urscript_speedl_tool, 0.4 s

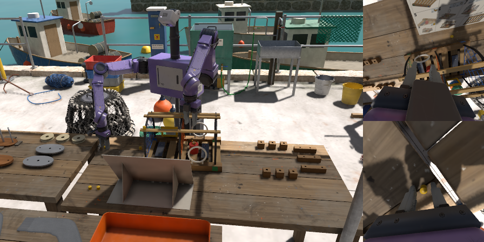R -525 1015 1612, 0 100 0, -81 0 58, 38. L 29 687 1301, 0 100 0, -87 0 50, 34. Base. Camera 1033, -1 46 89, 100 2 0

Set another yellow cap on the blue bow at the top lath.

speedl(in_tool([0.000, -0.001, -0.010, 0.00, 0.00, 0.00]), a=5) # right
rq_move(255) # right
speedl(in_tool([0.000, 0.000, 0.000, 0.00, 0.00, 0.00]), a=5) # left
rq_move(163) # left
set_base([0.000, 0.000, 0.000])
